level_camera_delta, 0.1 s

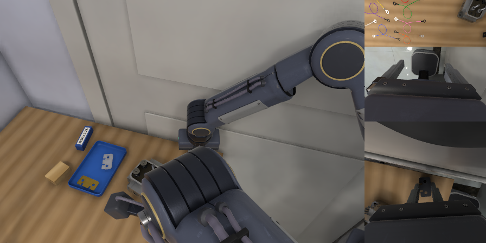R 41 687 479, 0 97 24, 100 0 0, 29. L 6 446 110, 0 100 0, 38 0 93, 110. Camera 1512, -1 75 66, 100 1 0

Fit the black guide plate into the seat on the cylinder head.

R487465489500509501492 L500500500500500500500
